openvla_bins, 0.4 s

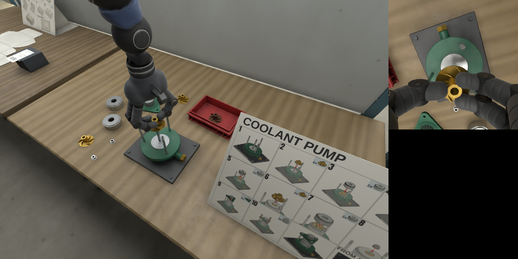R -118 -25 579, 2 63 78, -80 47 -36, 8, tips 0 -18 159, 15 12 161, -15 13 160. Base. Camera 590, -2 -64 -77

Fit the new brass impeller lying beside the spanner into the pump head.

128 133 134 128 128 128 0 128 128 128 128 128 128 128 128 128 128 128 128
